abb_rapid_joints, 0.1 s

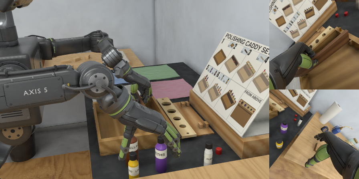R joints 41 114 -37 116 102 -52 12, 371 -468 213, 0 0 -100, 100 0 0, 96, tips 15 -12 123, 21 106 124, 4 106 125, -13 107 122, -28 104 102. L joints 88 22 -89 111 -129 89 -98, 467 8 106, 0 6 -100, -99 11 1, 4, tips 15 -36 124, 19 -55 125, 4 -55 125, -12 -53 119, -27 -54 109. Torso joints 372. Base. Camera 244 -988 591, 18 91 -39, 98 -21 -5
T_ROB_R: MoveAbsJ [41.0,114.3,-36.6,115.6,101.9,-52.1,12.5], vmax, fine, tool0;
T_ROB_R: g_MoveTo 96.0;
T_ROB_R: Set_thumb [14.9,-12.0,123.1];
T_ROB_R: Set_index [21.1,105.6,124.2];
T_ROB_R: Set_middle [3.9,106.3,125.3];
T_ROB_R: Set_ring [-12.6,106.7,121.6];
T_ROB_R: Set_little [-28.2,104.3,102.2];
T_ROB_L: MoveAbsJ [87.9,21.7,-89.1,111.4,-128.7,89.4,-98.0], vmax, fine, tool0;
T_ROB_L: g_MoveTo 4.4;
T_ROB_L: Set_thumb [14.9,-35.7,124.3];
T_ROB_L: Set_index [18.7,-55.3,125.1];
T_ROB_L: Set_middle [3.9,-54.8,124.5];
T_ROB_L: Set_ring [-12.2,-53.2,119.3];
T_ROB_L: Set_little [-27.4,-53.6,108.7];
Set_torso [372.2];
Set_base [0.0,0.0,0.0];

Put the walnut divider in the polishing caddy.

T_ROB_L: MoveAbsJ [87.6,21.3,-89.6,111.3,-129.4,89.5,-97.7], vmax, fine, tool0;
T_ROB_L: g_MoveTo 0.0;
T_ROB_L: Set_thumb [17.1,-61.3,113.7];
T_ROB_L: Set_index [19.6,-37.5,117.2];
T_ROB_L: Set_middle [4.2,-50.8,122.9];
T_ROB_L: Set_ring [-11.7,-50.8,118.6];
T_ROB_L: Set_little [-27.4,-53.7,108.7];
Set_base [0.0,0.2,0.0];
